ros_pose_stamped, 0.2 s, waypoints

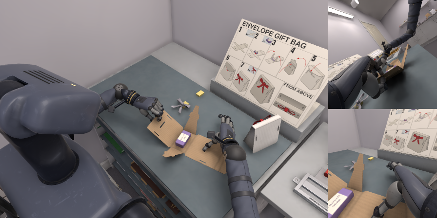R 589 -13 829, 4 67 -74, 95 19 23, 96, tips 15 -36 106, 21 129 107, 4 130 108, -13 131 104, -31 125 84. L 470 173 873, 13 -66 -74, -14 73 -67, 0, tips 18 -35 106, 19 -54 108, 6 -43 74, -10 -40 66, -22 -39 59. Base. Camera 32 -340 1652, 47 51 -72, 68 -73 -7
right_pose: {position: {x: 0.5893, y: -0.0131, z: 0.8290}, orientation: {x: -0.560, y: -0.747, z: -0.299, w: 0.196}}
right_gripper: {position: 0.0960}
right_thumb: {thumb_x: 0.0149, thumb_y: -0.0365, thumb_z: 0.1060}
right_index: {index_x: 0.0214, index_y: 0.1294, index_z: 0.1068}
right_middle: {middle_x: 0.0039, middle_y: 0.1302, middle_z: 0.1080}
right_ring: {ring_x: -0.0126, ring_y: 0.1310, ring_z: 0.1044}
right_little: {little_x: -0.0307, little_y: 0.1248, little_z: 0.0837}
left_pose: {position: {x: 0.4704, y: 0.1727, z: 0.8728}, orientation: {x: -0.090, y: 0.928, z: -0.359, w: 0.034}}
left_gripper: {position: 0.0000}
left_thumb: {thumb_x: 0.0176, thumb_y: -0.0347, thumb_z: 0.1064}
left_index: {index_x: 0.0188, index_y: -0.0541, index_z: 0.1081}
left_middle: {middle_x: 0.0062, middle_y: -0.0435, middle_z: 0.0745}
left_ring: {ring_x: -0.0097, ring_y: -0.0403, ring_z: 0.0664}
left_little: {little_x: -0.0217, little_y: -0.0395, little_z: 0.0592}
base: {forward: 0.0000, left: 0.0000, turn_left: 0.000}

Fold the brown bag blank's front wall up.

right_pose: {position: {x: 0.5895, y: -0.0128, z: 0.8264}, orientation: {x: -0.559, y: -0.747, z: -0.303, w: 0.192}}
right_thumb: {thumb_x: 0.0123, thumb_y: -0.0346, thumb_z: 0.1070}
right_index: {index_x: 0.0208, index_y: 0.1296, index_z: 0.1074}
right_middle: {middle_x: 0.0039, middle_y: 0.1300, middle_z: 0.1082}
right_ring: {ring_x: -0.0125, ring_y: 0.1310, ring_z: 0.1045}
right_little: {little_x: -0.0306, little_y: 0.1250, little_z: 0.0835}
left_pose: {position: {x: 0.4739, y: 0.1591, z: 0.8880}, orientation: {x: -0.092, y: 0.938, z: -0.332, w: 0.031}}
left_thumb: {thumb_x: 0.0176, thumb_y: -0.0386, thumb_z: 0.1064}
left_index: {index_x: 0.0196, index_y: -0.0505, index_z: 0.1080}
left_middle: {middle_x: 0.0061, middle_y: -0.0436, middle_z: 0.0747}
left_ring: {ring_x: -0.0097, ring_y: -0.0404, ring_z: 0.0666}
left_little: {little_x: -0.0215, little_y: -0.0395, little_z: 0.0592}
